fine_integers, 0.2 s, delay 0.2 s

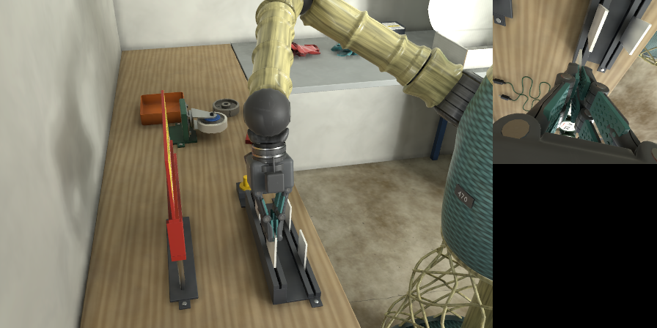R 653 29 172, 1 25 -97, -100 5 0, 3. Camera 852 672 762, -19 -82 -55, -97 23 -1
65321,2859,17184,-20249,21375,2649,301

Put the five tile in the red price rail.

69421,-3161,22493,-20256,21393,2676,0
